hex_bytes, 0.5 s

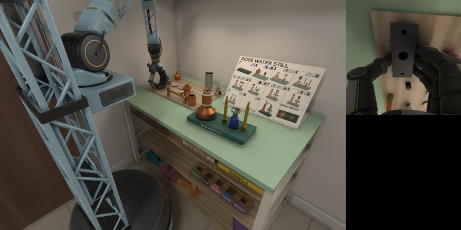R -135 500 1279, 2 100 1, 74 -2 67, 50, tips 0 -38 176, 30 35 178, 0 35 178, -30 35 178. Base. Camera 1285, -3 52 86, 100 5 0

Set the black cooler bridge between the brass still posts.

7FA80176E800800800C838008407F48007C67EF8007CC7EF8007CC7F1800800800
